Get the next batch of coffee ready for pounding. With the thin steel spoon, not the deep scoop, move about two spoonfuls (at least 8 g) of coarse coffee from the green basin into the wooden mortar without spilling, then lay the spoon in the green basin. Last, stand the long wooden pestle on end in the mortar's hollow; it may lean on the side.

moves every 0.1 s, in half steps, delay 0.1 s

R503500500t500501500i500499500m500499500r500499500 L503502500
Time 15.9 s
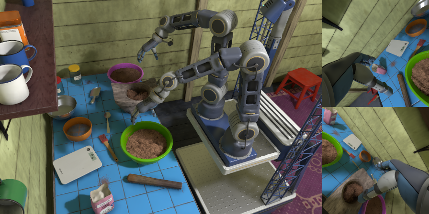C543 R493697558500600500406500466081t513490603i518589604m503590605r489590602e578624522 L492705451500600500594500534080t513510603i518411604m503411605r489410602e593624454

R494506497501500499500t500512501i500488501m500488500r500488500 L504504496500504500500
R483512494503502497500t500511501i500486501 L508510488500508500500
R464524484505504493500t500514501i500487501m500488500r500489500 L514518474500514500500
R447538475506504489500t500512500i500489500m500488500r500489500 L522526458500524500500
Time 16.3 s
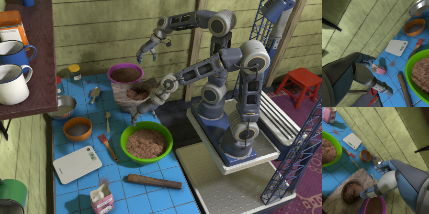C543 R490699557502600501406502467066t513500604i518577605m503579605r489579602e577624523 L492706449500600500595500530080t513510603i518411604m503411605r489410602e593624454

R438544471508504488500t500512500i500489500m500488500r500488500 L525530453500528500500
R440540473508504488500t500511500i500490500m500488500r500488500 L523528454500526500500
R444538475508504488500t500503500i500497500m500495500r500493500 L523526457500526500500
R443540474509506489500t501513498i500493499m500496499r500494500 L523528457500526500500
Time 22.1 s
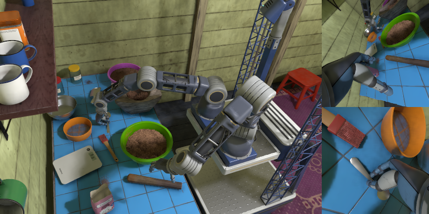C543 R431799531552582525417555493007t513527604i518545605m503548605r489548603e495698516 L515736400500600500578500437080t513510603i518411604m503411605r489410602e587635413

Ri500497500m500495500
Rt500505499i500499500m500499500r500496499
Rt501515496i500496497m500499498
R503498500t502522492i499492495m500497497
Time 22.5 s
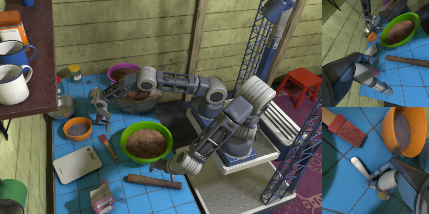C543 R431800531552582525417555493004t513526605i518541605m503544605r489542602e495698516 L515736400500600500578500437080t513510603i518411604m503411605r489410602e587635413

Rt503521491i499490495m500496497r501497499
Rt502518493i499489495r501496498
Rt501513495i499489495m500498499
Rt500509497i498490496
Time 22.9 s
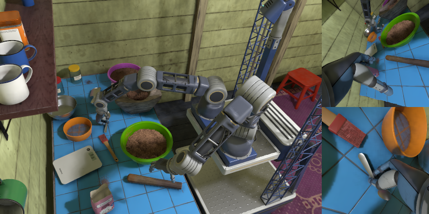C543 R432800531552582525417555493000t514534603i518542605m503543603r490541602e495698516 L515736400500600500578500437080t513510603i518411604m503411605r489410602e587635413

Rt500507498i498493497m500499500r500498499
Rt500502499i501497499r500499500
Rt501500500i503501500m500501500r500502500
Rt500498500i502504500m500504500r500504500
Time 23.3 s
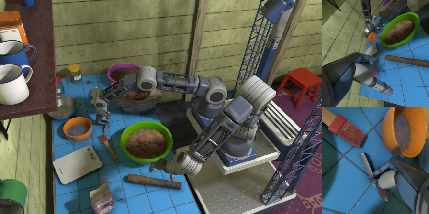C543 R432799531552582525417555493000t513533603i517542605m503542603r489540602e495698516 L515736400500600500578500437080t513510603i518411604m503411605r489410602e587635413

Rt500496500i501506500m500506500r500505500
Rt499486500i501516500m500514501r500517501
Rt499489501i501517501m500513502r500514500
Ri500518501m500511502
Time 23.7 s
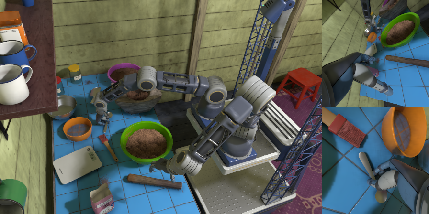C543 R431799531552582525417555493007t513528604i519547604m503548603r489547602e495698516 L515736400500600500578500437080t513510603i518411604m503411605r489410602e587635413

Rt500497501i499516501m500510502r500506500
Rt500498500i499516501m500509501
Ri498516502m500509502
Ri498516502m501509502
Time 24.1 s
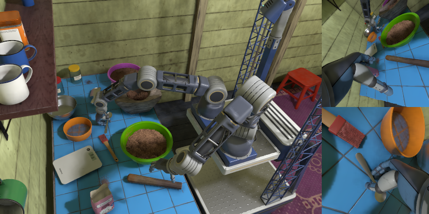C543 R431798531552582525417555493023t513520605i518555603m503556604r489559602e495697516 L515736400500600500578500437080t513510603i518411604m503411605r489410602e587635413

hold
Ri499516503m501509502
R506508500i500516503
R506508500i500517503
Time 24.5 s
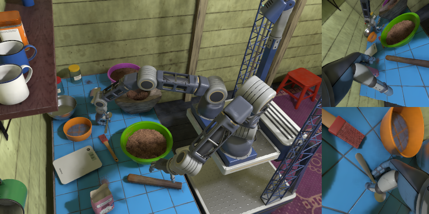C543 R431798531552582525417555493026t513519604i516557603m504558604r489560602e495697516 L515736400500600500578500437080t513510603i518411604m503411605r489410602e587635413

R506506500i500518502
R506504500i501518502m499507502
R504502502
R503500500i501517501m499504501
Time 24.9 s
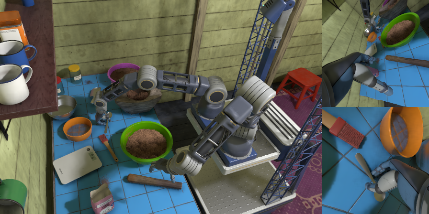C543 R431797531552582525417555493029t513519604i516559605m504563606r489560602e495696516 L515736400500600500578500437080t513510603i518411604m503411605r489410602e587635413

R503496500i502516500m500501500
R500494500i502514500m500497499
R500494500i502510500m500494499
R503498500i501505500
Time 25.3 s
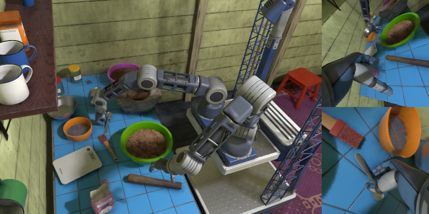C543 R431796531552582525417555493035t513519604i518568606m503565606r489560602e496696516 L515736400500600500578500437080t513510603i518411604m503411605r489410602e587635413

Ri501501500
Ri500498500
Ri500496500
Ri500494500
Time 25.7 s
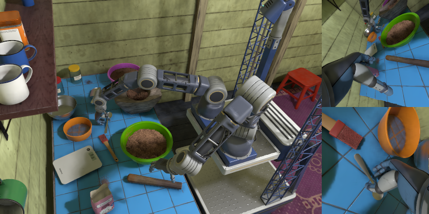C543 R431795531552582525417555493034t513519604i519571606m503560606r489560602e496695516 L515736400500600500578500437080t513510603i518411604m503411605r489410602e587635413

Ri499492499
Ri499493499
R503500500500502500500i499495499
R500496500500512500500
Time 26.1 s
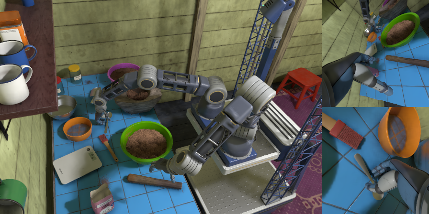C543 R431795531552582525417555493030t513519604i518562606m503560606r489560602e496696516 L515736400500600500578500437080t513510603i518411604m503411605r489410602e587635413

R497494497500522500500
R497492497500526500500
R497492497501524501500
R499494499501516501500
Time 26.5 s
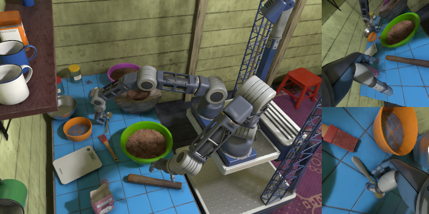C543 R430794530555581518417555504029t513519604i517560605m503560606r489560602e495697515 L515736400500600500578500437080t513510603i518411604m503411605r489410602e587635413

hold
hold
hold
R506508500
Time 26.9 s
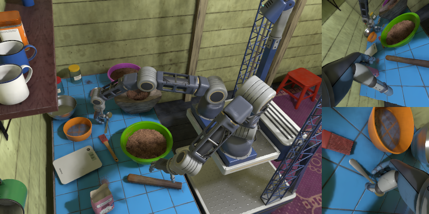C543 R429794530556582514417555511029t513519604i517560605m503560606r489560602e495697514 L515736400500600500578500437080t513510603i518411604m503411605r489410602e587635413

R506516500
R503520500
R503518500
hold
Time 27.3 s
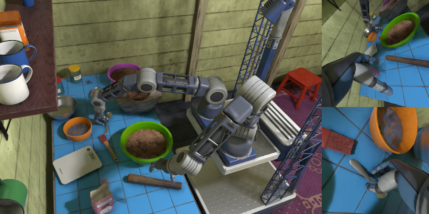C543 R430797530556582514417555511029t513519604i517560605m503560606r489560602e495699514 L515736400500600500578500437080t513510603i518411604m503411605r489410602e587635413

hold
hold
R506506500t500504500i500496500m500494499r500495500
R506510500
R507512502m500495500r500495500
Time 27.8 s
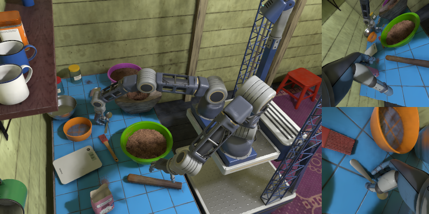C543 R430798530556582514417555511024t513520604i517556605m503558605r489558602e495700514 L515736400500600500578500437080t513510603i518411604m503411605r489410602e587635413

R507510502t500504500i501498501m500496500r500495500
Ri501499501m500496500r500495500
R507506499499500499500t500504500i500499501m500495500r500495500
Rt500504500i500498501m500496500r500495500
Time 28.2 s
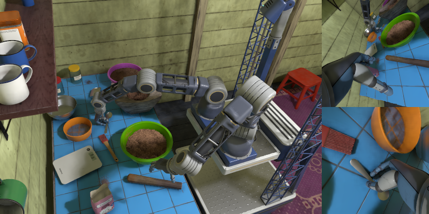C543 R430799530556582514417555510014t513524604i518550604m503552605r489551602e495701514 L515736400500600500578500437080t513510603i518411604m503411605r489410602e587635413

Rt500504500m500496500r500495500
Rt500504500i500498501m500495500r500494500
R504500502t500504500i500497501r500494500
R504498502t500499500i500497501m500495500
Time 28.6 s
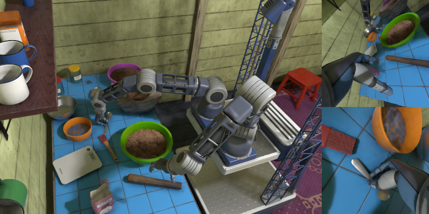C543 R430799530556582514417555510005t513528604i517546605m503546605r489545603e495701514 L515736400500600500578500437080t513510603i518411604m503411605r489410602e587635413

R504498502t500501500m500499500r500496500
Rt500507498i500497498m500499499
Rt501511497i500496498m500498499r500500499
Rt501511497i500496498r500498499
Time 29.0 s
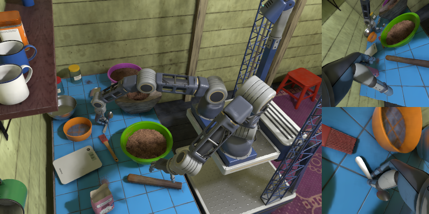C543 R430799530556582514417555510000t513531604i517543605m503544605r489541603e495701514 L515736400500600500578500437080t513510603i518411604m503411605r489410602e587635413

Ri500495498r501497499
Rt500509497i499493497m501497499r501497499
R503496500t500511496r501497499
R503488500t501512496i499492497
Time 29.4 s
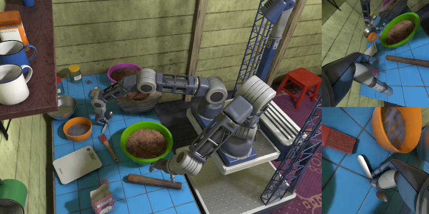C543 R430799530556582514417555510000t513532604i517543605m504542605r490540602e495701514 L515736400500600500578500437080t513510603i518411604m503411605r489410602e587635413

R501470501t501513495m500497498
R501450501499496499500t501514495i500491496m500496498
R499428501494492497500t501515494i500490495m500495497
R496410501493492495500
